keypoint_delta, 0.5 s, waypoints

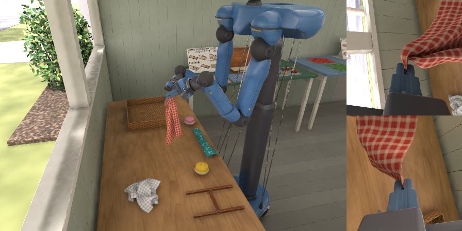R -52 643 1364, -40 73 -55, -84 -53 -10, 2. L -28 493 1131, -77 51 38, 46 86 -22, 2. Base. Camera 929, -1 48 88, 100 2 0

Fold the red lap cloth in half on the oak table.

R522468507452497540450485539 L523525528490510442482503436 B500500500
